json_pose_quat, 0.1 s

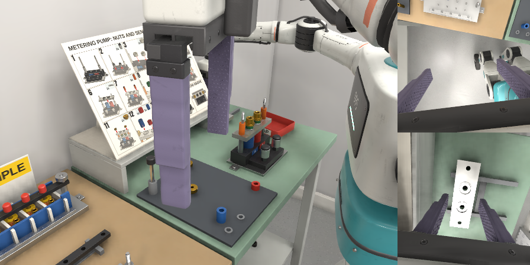R 541 -501 59, 0 0 -100, -32 -95 0, 60. L 330 320 366, 0 0 -100, 0 -100 0, 128. Base. Camera 240 609 549, 27 -84 -47, -95 -31 0
{"right": {"position": [0.541, -0.501, 0.059], "rotation": [0.001, -0.986, 0.164, 0.001], "gripper": 0.060}, "left": {"position": [0.330, 0.320, 0.366], "rotation": [0.001, 1.000, -0.001, 0.000], "gripper": 0.128}, "base": [0.000, 0.000, 0.000]}

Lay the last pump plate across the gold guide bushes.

{"right": {"position": [0.541, -0.501, 0.043], "rotation": [0.001, -0.987, 0.163, 0.001]}}
